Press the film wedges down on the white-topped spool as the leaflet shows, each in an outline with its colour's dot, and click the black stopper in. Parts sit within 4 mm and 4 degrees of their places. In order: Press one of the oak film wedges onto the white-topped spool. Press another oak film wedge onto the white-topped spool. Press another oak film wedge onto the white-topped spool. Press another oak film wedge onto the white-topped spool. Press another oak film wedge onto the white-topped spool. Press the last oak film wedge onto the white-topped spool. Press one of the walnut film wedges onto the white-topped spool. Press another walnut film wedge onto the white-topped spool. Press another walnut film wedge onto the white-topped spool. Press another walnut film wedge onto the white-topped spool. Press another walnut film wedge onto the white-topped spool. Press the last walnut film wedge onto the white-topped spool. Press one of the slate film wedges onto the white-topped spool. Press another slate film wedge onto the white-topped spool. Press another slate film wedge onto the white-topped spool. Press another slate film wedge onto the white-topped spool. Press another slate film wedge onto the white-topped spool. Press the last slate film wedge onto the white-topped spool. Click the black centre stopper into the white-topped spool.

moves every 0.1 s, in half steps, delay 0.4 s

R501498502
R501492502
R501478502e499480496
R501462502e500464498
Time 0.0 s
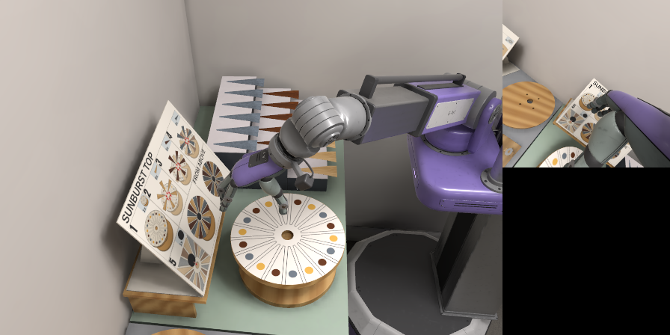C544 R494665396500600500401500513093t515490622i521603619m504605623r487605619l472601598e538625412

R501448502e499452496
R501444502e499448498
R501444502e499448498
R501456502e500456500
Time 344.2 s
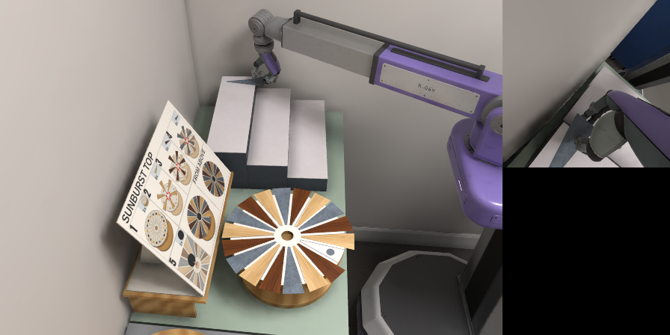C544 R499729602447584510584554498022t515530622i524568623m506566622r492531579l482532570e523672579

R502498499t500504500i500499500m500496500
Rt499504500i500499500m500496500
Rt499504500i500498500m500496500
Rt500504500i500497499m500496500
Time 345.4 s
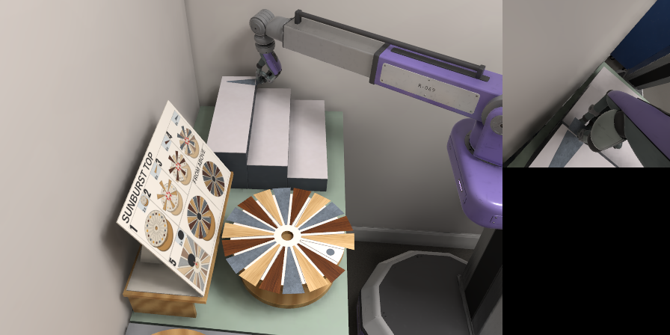C544 R500729602447584510584554498001t515540623i524558622m506554623r492531579l482532570e523672579

R492480500502502500500i500501501
R485464500i500497500
R479450501
R475440502t500502499i500499500m500498499
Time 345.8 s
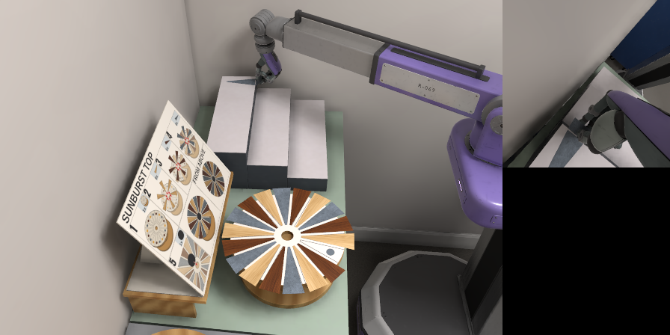C544 R500729602447584510584554498000t515540622i524555621m506554623r492531579l482532570e523672579

R472434503t501508497i499498499m500495498r500499498l500500499
R477430502t502513495i498496499m500493497r500499496l501499496
R479428501t502514494i498493498m499492496
R487426501r500499496l502499496
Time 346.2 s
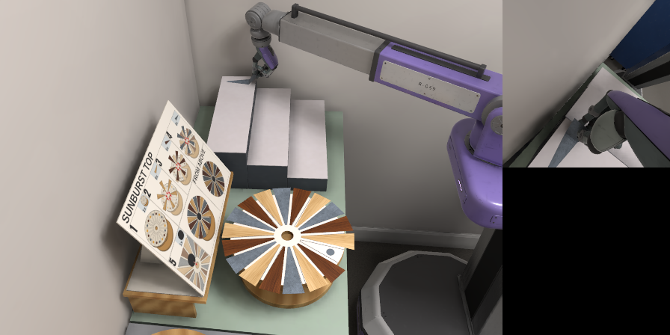C544 R496722603447584511584554497000t515540622i524554621m506554623r492531579l482532570e521667579

R498420500m499492496r500499496l502500496
R502436499r500499496l502500496
R504464499t501513495r500499496l501499496
R502490500r500499496l500499496
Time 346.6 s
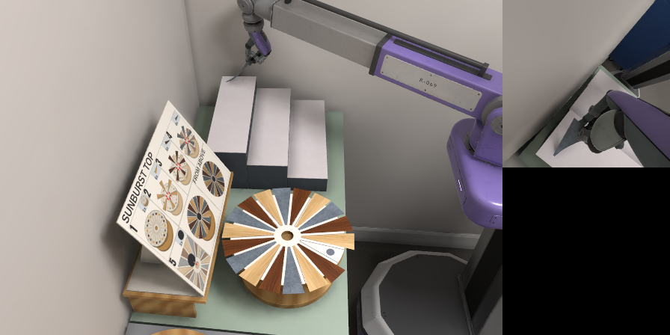C544 R491708603447584511584554497000t515543621i523554621m506553623r492531575l483531567e515656580

hold
Rr500499496l500500498
R503498495r500499496l500501498
R508496467500496500500
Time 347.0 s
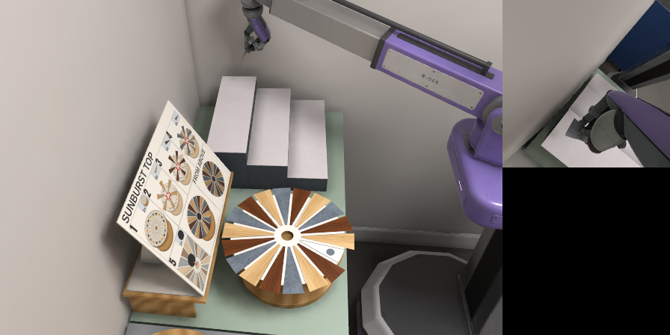C544 R491698603447584511584554497000t515542621i523554621m506553623r492529571l484530561e515645580

R514496436500486500500r500500497l500501499
R520494406500454500500
R524494390500420500500
R524494390500400500500r500501498
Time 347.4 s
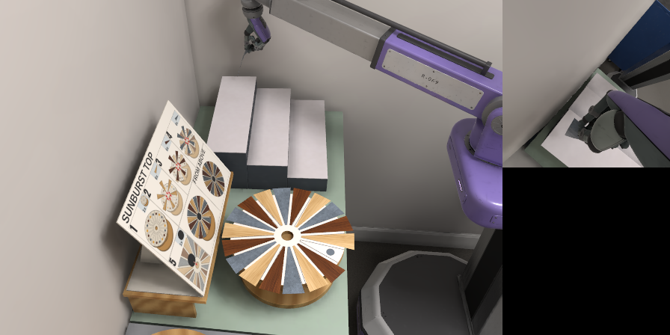C544 R491698602447584511584554497000t515543622i523554621m506553623r492528567l483531558e515645580

R520496396500394500500
R517496401500394498500
R515496403502394499500
R514496406502394500500
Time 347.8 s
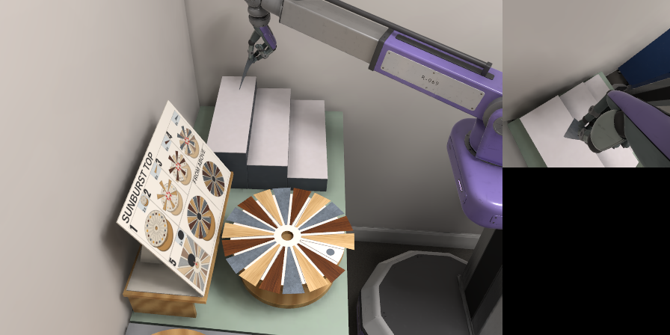C544 R495697583446584490579554529000t515543622i523554621m506553623r492528565l483531557e521645565

R511496408500394500500
R511496410500396500500
R509496409500394500500t500512494r499500498
R509496409500394502500
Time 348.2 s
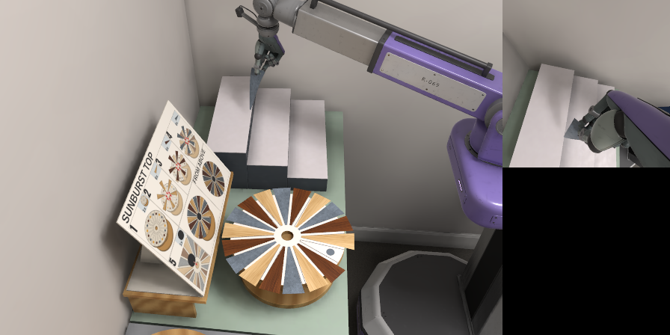C544 R499697562467585458539552576000t515543622i523554621m506553623r492529564l483531557e529645550

R509496409500394502500
R511498410500394502500
R511498408500394502500
R512498412500400502500
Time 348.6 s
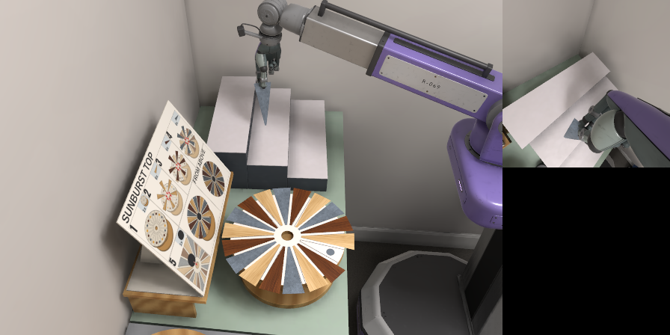C544 R502697543504585448479552583000t515542621i523554621m506553623r492529564l483531557e532645538

R512498421500410502500
R508498451500444500500
R505498481
hold
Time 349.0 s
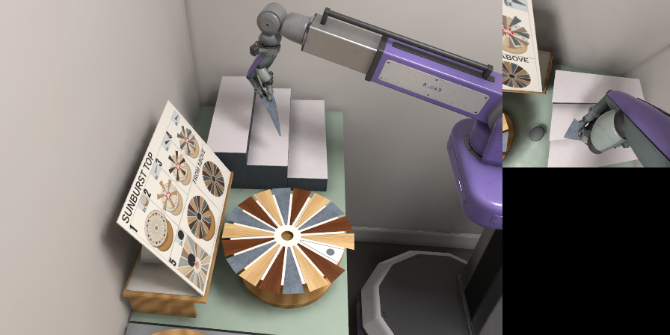C544 R505696525537585463428551547000t515542621i523554621m506552623r492529564l483531556e532645527

hold
hold
hold
R501498502
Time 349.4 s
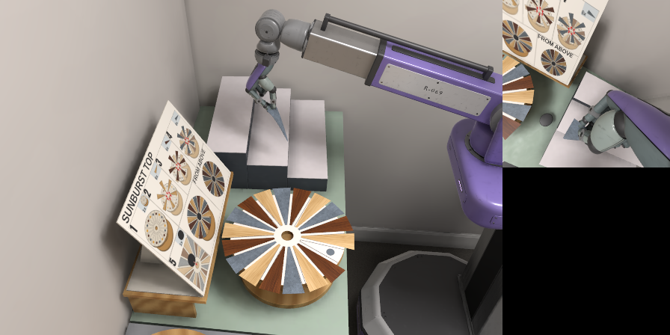C544 R506696517547586478417551521000t515542621i523554621m506552623r492529564l483531556e531645518

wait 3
R507498465513462499500
R512498427525422498500
R519498400527396501500
R524500397521392505500
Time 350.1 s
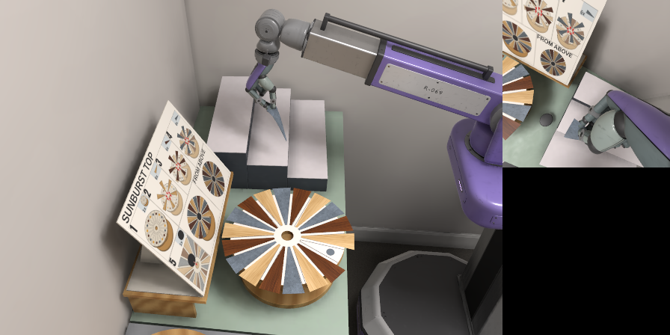C544 R506696517547586477417551522000t515542621i523554621m506552623r492529564l483531556e531645519

R528500398516390508500
R530500398515388512500t499512495i499495498
R534502397516386519500
R536502400513388522500
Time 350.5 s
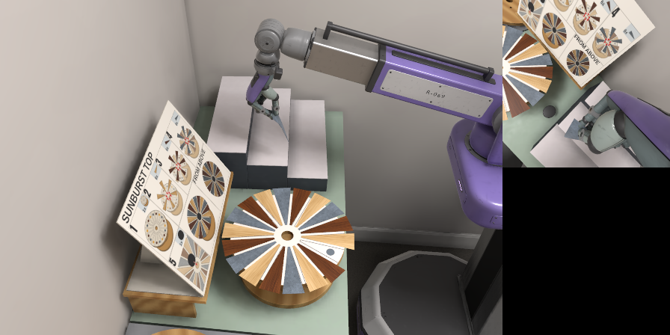C544 R508696507550586510414550491000t515542621i523554621m506552623r492529564l483531556e531645503

R537502404506390516500
R535504404500390506500
R532504401498388491500
R530506398501386480500
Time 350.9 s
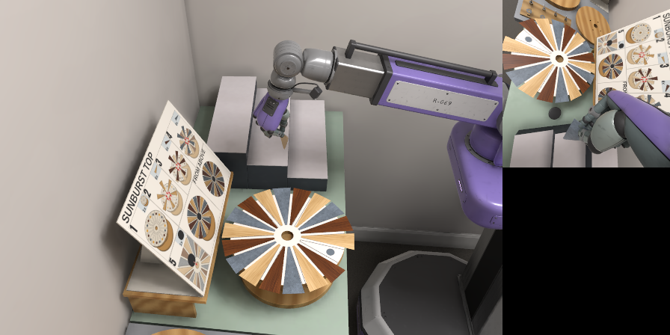C544 R513697487517585550439549437000t514542621i523554621m506552623r492529564l483531556e543646482

R529508396506388477500
R530510392508390477500
R530514390511396480500
R530520392515408483500
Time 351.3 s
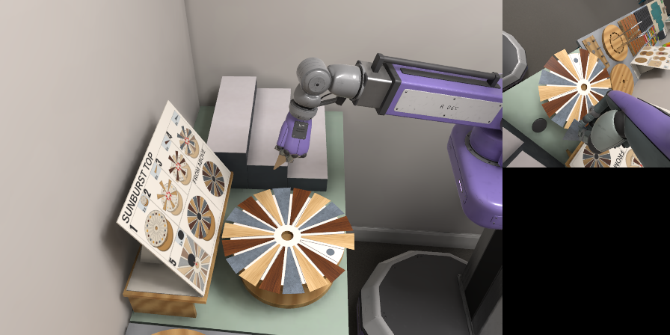C544 R518698467473583548497549413000t514542621i523554621m506552623r492529564l483531556e553648469

R528528406514444487500
R527534428513478489500
R528538456515496491500
R532540471515500491500
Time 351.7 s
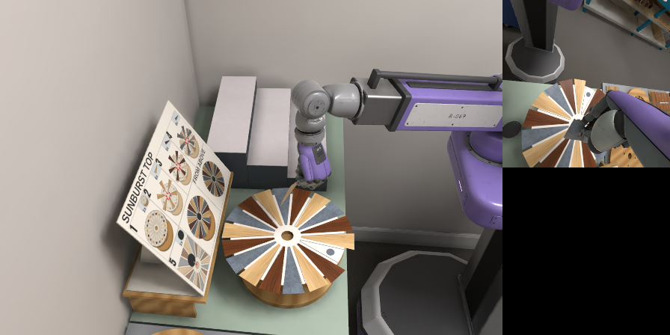C544 R523700444456586526564550441000t514542621i523554621m506552623r492529564l483531556e549648451

R536538478510502494500
R540536479
R542534482
R539532483
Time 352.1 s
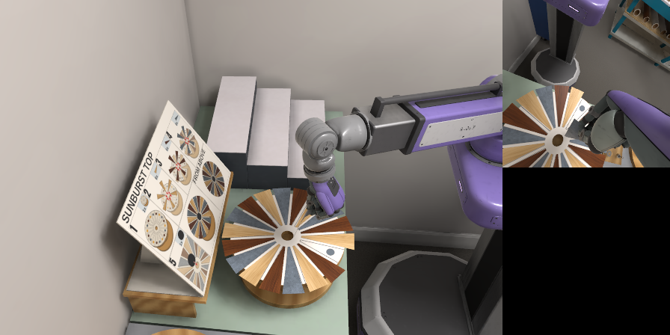C544 R529707429457587524580549465000t514542621i523554621m506552623r492529564l483531556e549654433

R528524487
R518516492
hold
R504502501
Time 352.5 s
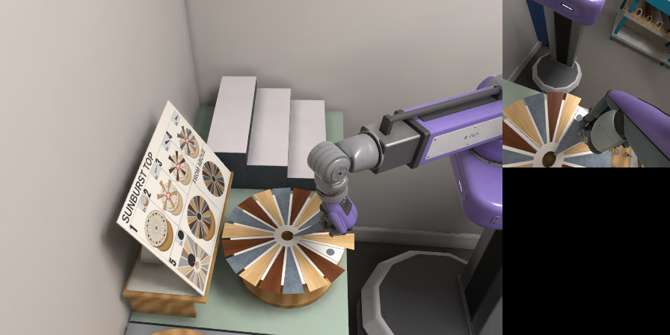C544 R536715424459587528581549467000t514542621i523554621m506552623r492529564l483531556e555661428

hold
hold
hold
R510506494502502499500
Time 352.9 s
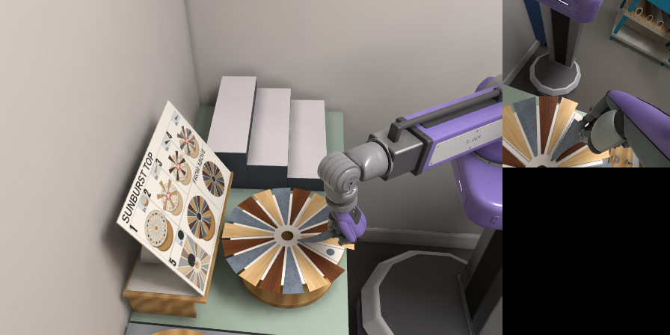C544 R541718422459587528581549467000t514542621i523554621m506552623r492529564l483531556e559664426

R519516488505504497500
R522524487503504497500
R519526490
R516528494
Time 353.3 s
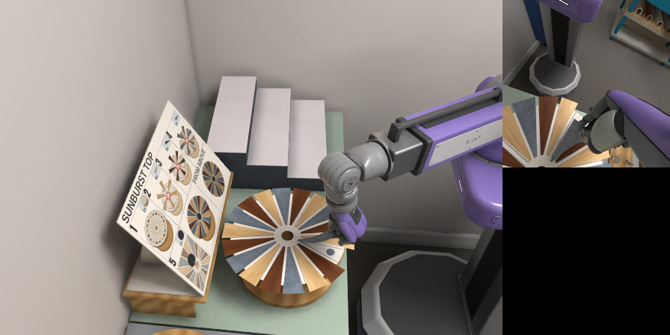C544 R541719422459587528581549467000t514542621i523554621m506552623r492529564l483531556e559664426

R516532496
R511534497t500511496
R509536498
R509536498
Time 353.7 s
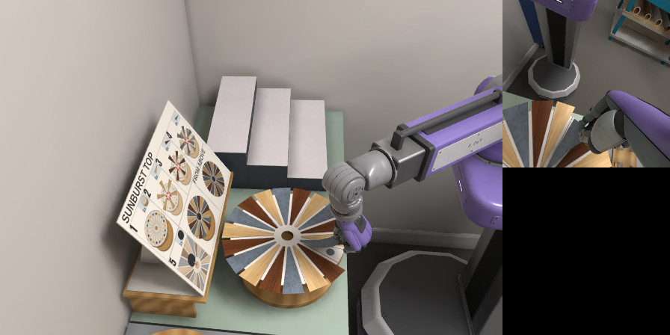C544 R544723419461587531581548466000t514542621i523554621m506552623r492529564l483531556e561668423

R509534496t500508497i500496499m500494497r500500499
R507522498t500503499i500499500m500498499
Rt500500499i500501500m500501500r499500500l499500500
Rt500499500r499500500l499500500
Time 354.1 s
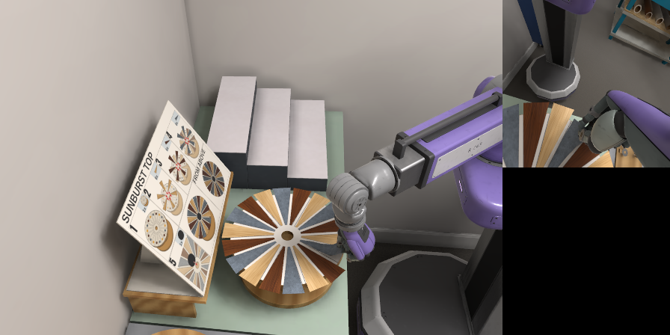C544 R547730419462587531581548466000t514542621i523554621m506552623r492529564l483531556e563674423

Ri500501500m500501500r500500499l501500500
Rt499499500m500501500r501500500l501500500
Rt499497500i499503501m500504500
Rt500493500i500507502m499509500r500500503l500500502
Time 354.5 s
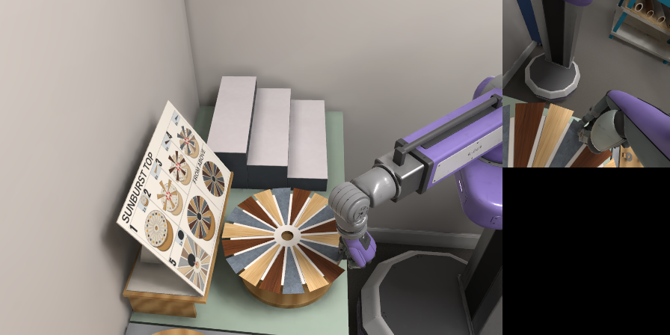C544 R548735418461587531581548466000t515541622i523554621m506553623r492529564l482531556e564678422

Rt500490500i500510501m500514499l500500508
Rt501492500i501510500m500513499r499501508l500500510
Ri500508500m501505500l500501510
Ri501505499m501499501l500501506
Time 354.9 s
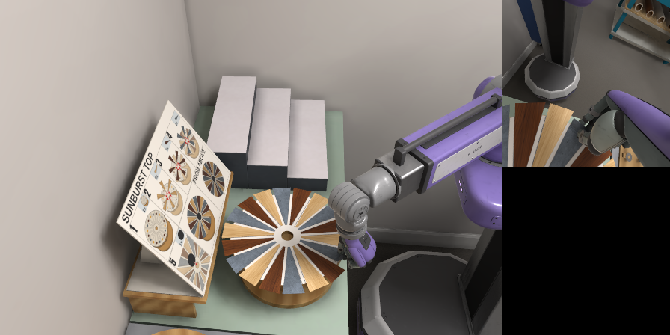C544 R548735418461587531581548466001t514539622i523556622m506555623r492529564l482531556e564678422

R501500502r500501503l500501504
R504516501499500498500i500500499r500501503
R504532501497500495500i500497500r500501503
R501526502497500495500l501501502
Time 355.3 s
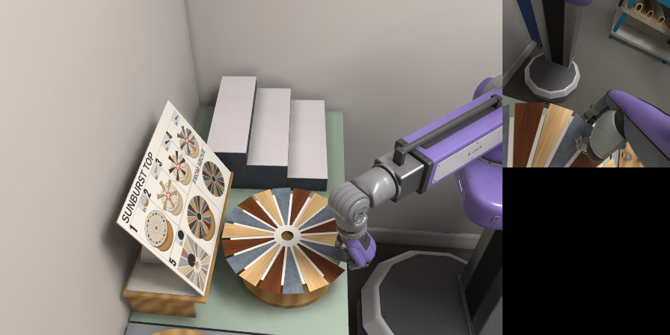C544 R548735418461587531581548466024t515530622i523568624m506569622r492529573l482531565e564678422

R502510500i500497500
R516496496493502502500
R527486490488502505500i500501500m500499500
R527460492486502507500t500506499i500499500m499497499r500500499l501500500
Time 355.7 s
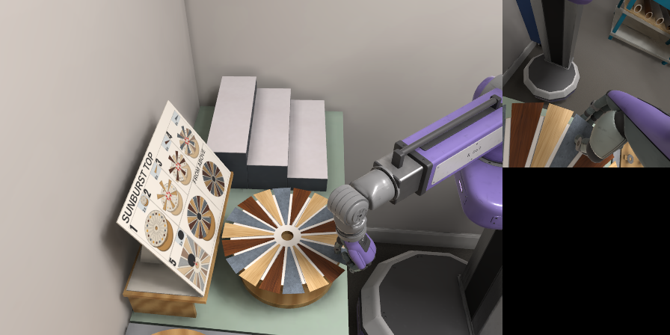C544 R548738418463588530582546466023t515529622i524569623m507566623r491531577l482532569e564680423

R513438499486500507500t500501500i500500501m499500500r500501500l500500501
R499436506491500504500t500499500m500501500r499500500
R485448511r499500500
R462468521
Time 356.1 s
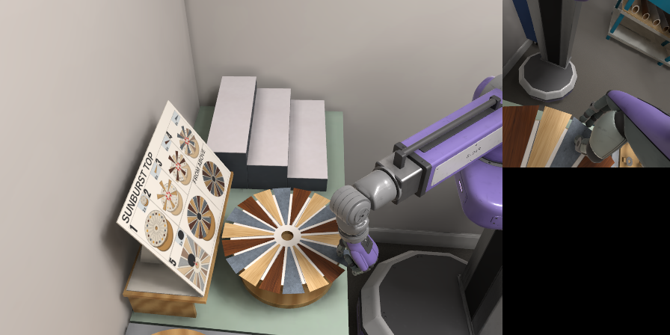C544 R551739416463589527581545463023t515529622i524566623m507566623r491531578l482532570e566680424

R440486534
R421504544501502504500i500501500r501500500
R411516550502504507500
R412526552
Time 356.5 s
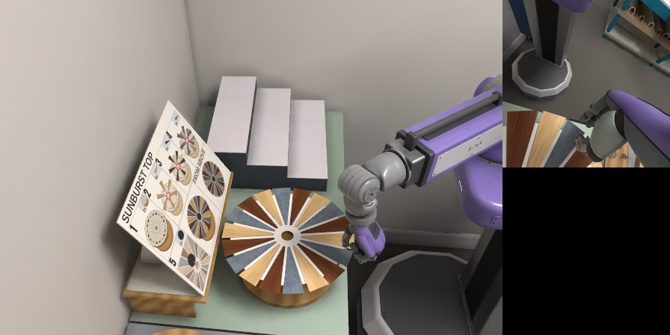C544 R551727417460589521580545460022t515530622i524566623m506566623r491531578l482532570e569671427

R423530552
R446536542501500502500
R467536531
R487524517
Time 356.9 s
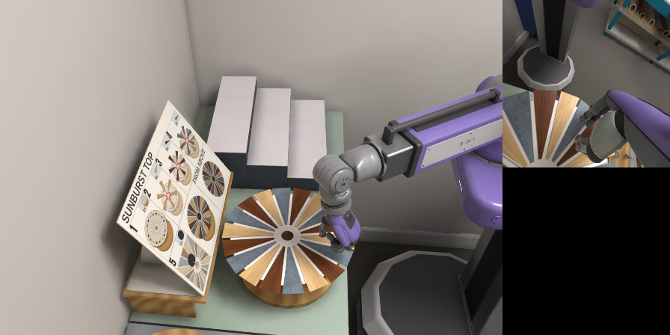C544 R536727424459588522578547459022t515529622i524567623m506566623r491532579l482532570e556671432

R501506504
R521492489
R537484476
R534494480
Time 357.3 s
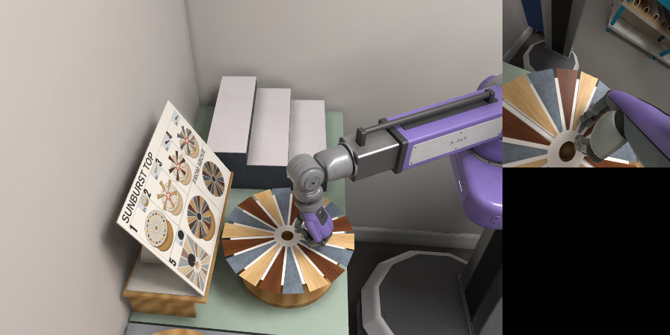C544 R524735432458588523578548459023t515529622i524567623m506566623r492532579l482532571e545677438

R517510492
R504514501
R504504499i501503500
R516494487i501505500
